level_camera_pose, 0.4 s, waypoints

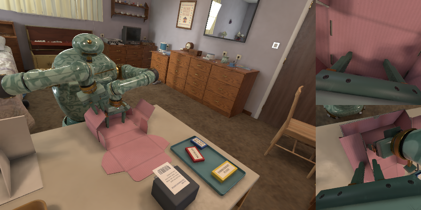R -232 415 700, 24 95 22, 75 -32 58, 23. L -170 536 783, 0 100 0, -75 0 -66, 86. Base. Camera 550, 6 45 89, 99 -13 0
R442604425524595522575468558023 L457634446500600500425500434086 B500500500

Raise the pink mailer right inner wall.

R439596422524595522575468558023 L457636446500600501425500434086
